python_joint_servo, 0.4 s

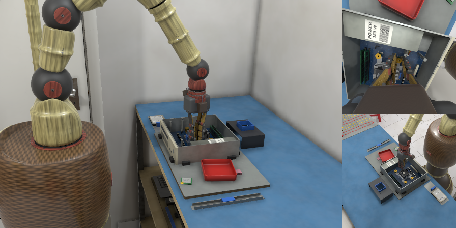R joints -7 13 35 99 0 32 79, 536 59 60, 1 0 -100, -95 -31 0, 15. Torso joints 250. Camera 184 -1145 686, 19 90 -39, 98 -20 1
arm.servo_j([-0.116, 0.231, 0.611, 1.735, -0.002, 0.556, 1.379])
arm.gripper.move(0.015)
torso.move(0.250)

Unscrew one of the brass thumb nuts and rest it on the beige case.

arm.servo_j([-0.117, 0.232, 0.611, 1.734, -0.005, 0.557, 1.460])
arm.gripper.move(0.030)
